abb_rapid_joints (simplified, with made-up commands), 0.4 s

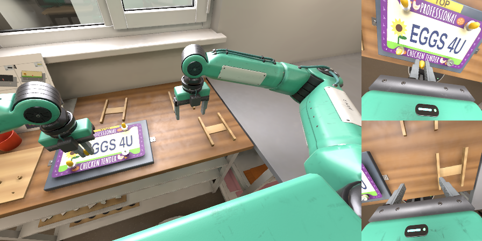R joints 83 43 -76 118 89 -101 74, 500 -167 117, 0 -1 -100, 0 -100 1, 92. L joints 96 53 -93 129 93 -89 81, 441 202 104, 1 0 -100, 8 -100 0, 14. Torso joints 511. Base. Head -16 48. Camera 130 -21 520, 64 -19 -75, -28 -96 0
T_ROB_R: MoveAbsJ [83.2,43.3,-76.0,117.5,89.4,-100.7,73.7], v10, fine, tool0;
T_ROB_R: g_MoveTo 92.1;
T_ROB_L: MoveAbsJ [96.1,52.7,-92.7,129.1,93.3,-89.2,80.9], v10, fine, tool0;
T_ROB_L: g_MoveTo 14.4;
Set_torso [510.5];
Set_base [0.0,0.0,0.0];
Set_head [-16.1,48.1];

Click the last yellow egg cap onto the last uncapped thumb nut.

T_ROB_R: MoveAbsJ [83.2,43.2,-76.1,117.6,89.3,-100.6,73.8], v10, fine, tool0;
T_ROB_L: MoveAbsJ [94.3,37.3,-91.9,124.7,92.6,-88.9,88.2], v300, fine, tool0;
T_ROB_L: g_MoveTo 7.4;
Set_base [-0.2,0.0,0.0];
Set_head [-16.1,48.0];
